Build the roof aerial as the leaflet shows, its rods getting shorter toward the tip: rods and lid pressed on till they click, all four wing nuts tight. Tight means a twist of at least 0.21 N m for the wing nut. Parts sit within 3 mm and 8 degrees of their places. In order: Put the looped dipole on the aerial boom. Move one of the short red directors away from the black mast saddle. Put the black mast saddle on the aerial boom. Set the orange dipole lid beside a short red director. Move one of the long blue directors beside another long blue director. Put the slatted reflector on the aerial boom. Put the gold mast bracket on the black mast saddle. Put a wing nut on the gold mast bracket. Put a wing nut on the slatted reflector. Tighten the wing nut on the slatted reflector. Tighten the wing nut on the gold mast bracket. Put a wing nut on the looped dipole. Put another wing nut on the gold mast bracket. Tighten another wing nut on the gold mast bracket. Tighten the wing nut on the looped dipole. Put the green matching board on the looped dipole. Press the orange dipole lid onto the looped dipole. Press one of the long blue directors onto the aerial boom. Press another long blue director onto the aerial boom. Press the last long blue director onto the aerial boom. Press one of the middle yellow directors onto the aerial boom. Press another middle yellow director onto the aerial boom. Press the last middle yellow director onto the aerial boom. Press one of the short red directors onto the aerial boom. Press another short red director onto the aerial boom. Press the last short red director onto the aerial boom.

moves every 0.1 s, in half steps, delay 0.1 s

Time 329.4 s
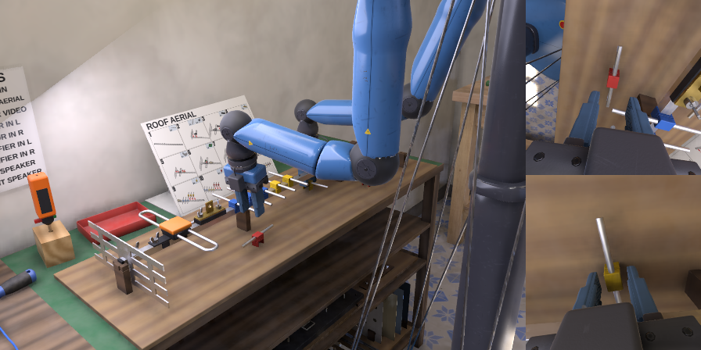C522 R528657610500600500564500577036e596583572 L487637524510599514419500559036e550588477

R500500500500500500464
R500500500
hold
hold
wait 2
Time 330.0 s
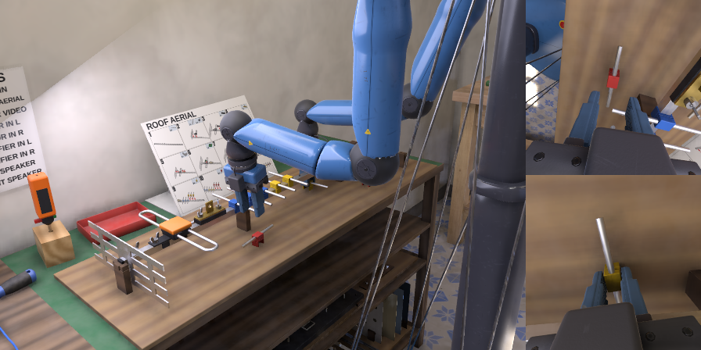C522 R528657610500600500564500577019e596583572 L487637524510599514419500559036e550588477

R500498500
R500490500
R498484502
R483486513
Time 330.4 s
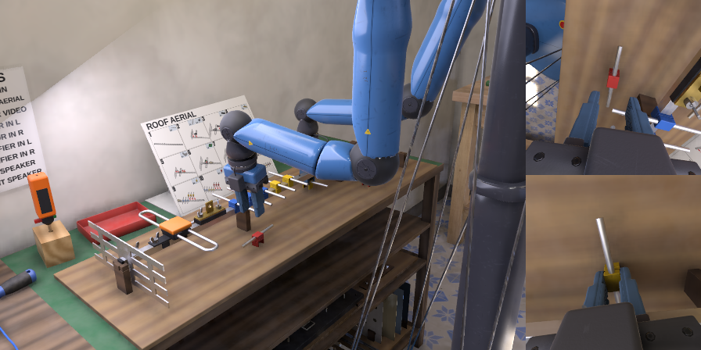C522 R528656610500600500564500577019e596583572 L487637524510599514419500559036e550588477

R469490527
R457494535
R453496539
R457482535
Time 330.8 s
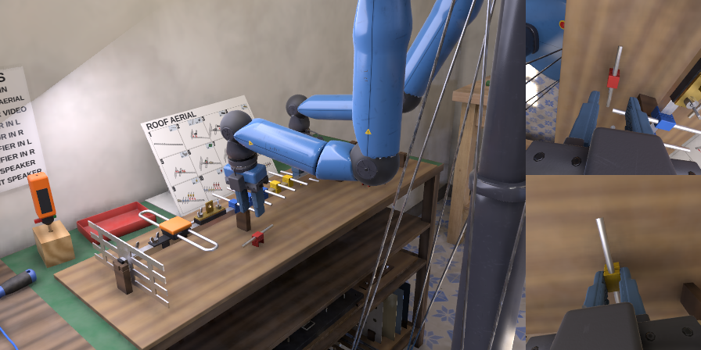C522 R520654616501600500564500577019e589579576 L487637524510599514419500559036e550588477

R467462527
R482428509
R498406487500502502500
R512426443500504500500
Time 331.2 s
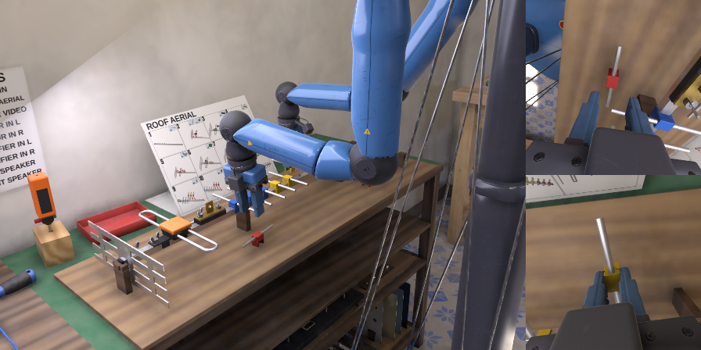C522 R514642621500600500564500577019e582575580 L487637525510599514419500559036e550588477

R521458404500506500500
R524476386500508500500
R526486387498510498500
R518504418498508498500
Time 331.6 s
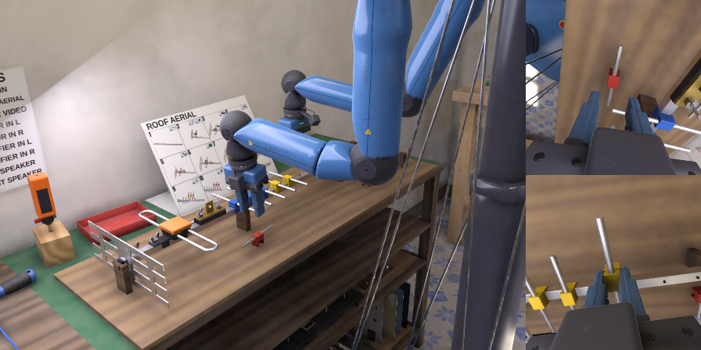C522 R518633600499600501568500574019e591581571 L487637524510599514419500559036e550588477

R510520455
R505516481
R503506494
hold
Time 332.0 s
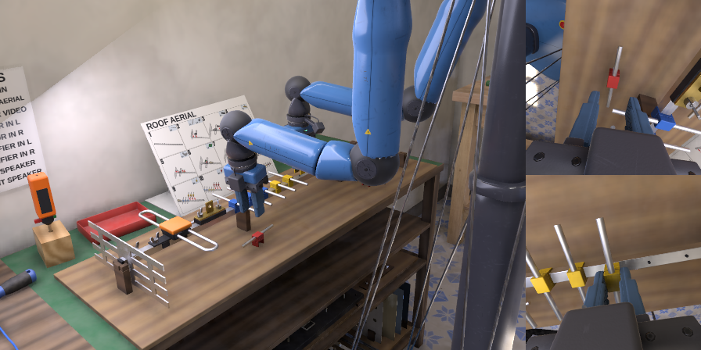C522 R521635591500600500570500572019e596583566 L487637524510599514419500559036e550588477

R500500500
hold
R500502500
R498504500
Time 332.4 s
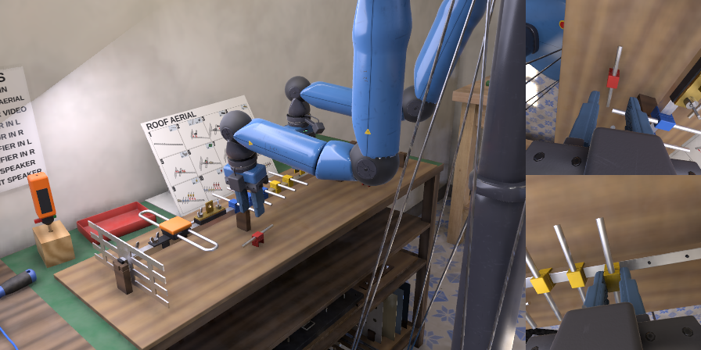C522 R520636592500600500570500572019e596583566 L487637524510599514419500559036e550588477

R498508500
R500510500
R500510500
R500508500
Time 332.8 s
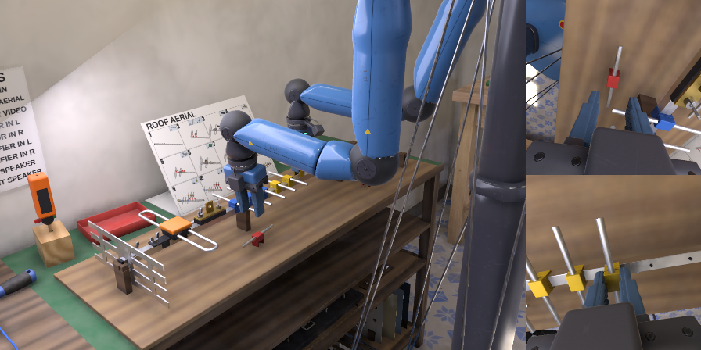C522 R520638592500600500569500572019e596583566 L487637524510599514419500559036e550588477

R500508500
R500512500
R500512500
R500510500
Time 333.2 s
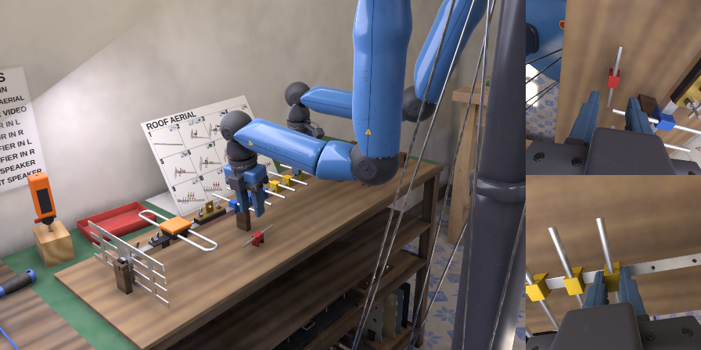C522 R520640591500600500570500572019e596583566 L487637524510599514419500559036e550588477

R500510500
R500508500
R500508500
R498510500
